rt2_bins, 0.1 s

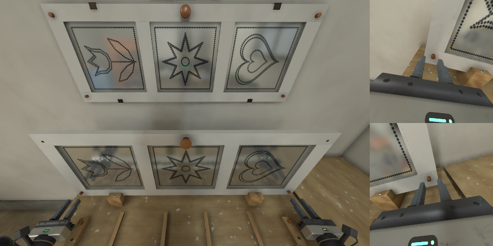R 408 -498 800, 100 -3 -6, -3 -100 -2, 30. L 403 489 802, 100 5 -6, 5 -100 1, 30. Base. Head 0 32. Camera 130 0 1380, 85 0 -52, 0 -100 0

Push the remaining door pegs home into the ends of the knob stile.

0 128 125 130 132 140 123 185 128 129 131 125 141 136 185 128 128 128 128 128
